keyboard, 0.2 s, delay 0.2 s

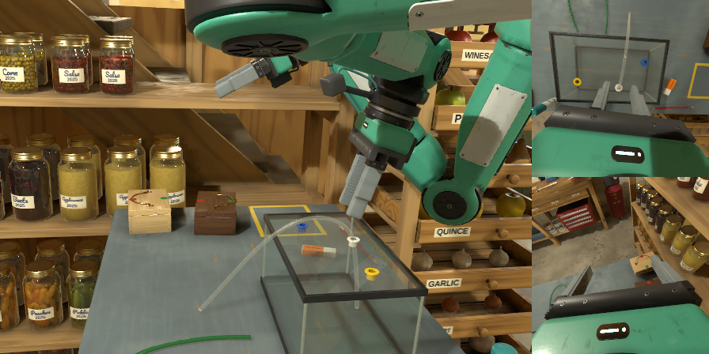R -69 121 908, -86 51 -8, -7 5 100, 110. L 130 239 664, -28 96 -2, -6 1 100, 38. Camera 414, 1 30 95, 100 -5 0

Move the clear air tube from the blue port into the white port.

L> d13 r24 w1 z5
